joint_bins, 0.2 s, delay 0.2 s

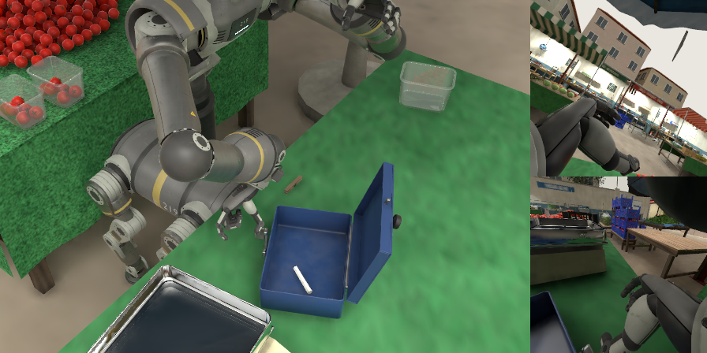R joints 111 43 -130 128 -119 109 54, 465 -288 82, 46 -34 -82, -59 -81 0, 41, tips 13 3 97, 12 76 98, 5 37 62, -8 34 55, -18 32 50. L joints 95 13 -42 127 16 -75 112, 605 -93 576, 36 -92 -14, -89 -30 -34, 60, tips 13 -3 105, 18 -76 106, 3 -76 105, -10 -77 102, -23 -78 91. Torso joints 159. Camera 1052 -976 1129, -44 58 -69, 79 61 0

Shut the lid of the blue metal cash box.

152 142 125 142 132 133 118 127 128 128 128 128 128 128 128 128 128 128 128 128 128 128 128 114 141 124 135 126 128 131 190 128 128 128 128 128 128 128 128 128 128 128 128 128 128 128 128
